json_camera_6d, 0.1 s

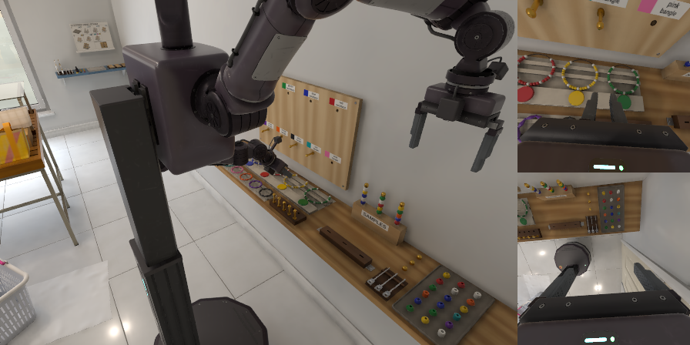R 359 -39 579, 2 86 51, 57 42 -71, 110. L 121 6 1282, 62 46 64, 55 34 -77, 21. Base. Camera 793, -2 -86 -51
{"right": {"position": [0.359, -0.039, 0.579], "rotation": [0.825, -0.303, 0.478, 0.566, 0.416, -0.712], "gripper": 0.110}, "left": {"position": [0.121, 0.006, 1.282], "rotation": [0.567, -0.823, 0.039, 0.545, 0.340, -0.766], "gripper": 0.021}, "base": [0.000, 0.000, 0.000]}

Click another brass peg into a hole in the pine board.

{"right": {"position": [0.360, -0.039, 0.579], "rotation": [0.825, -0.302, 0.478, 0.565, 0.416, -0.712], "gripper": 0.110}, "left": {"position": [0.104, 0.024, 1.273], "rotation": [0.695, -0.696, 0.177, 0.548, 0.354, -0.758], "gripper": 0.021}, "base": [0.000, 0.000, 0.000]}
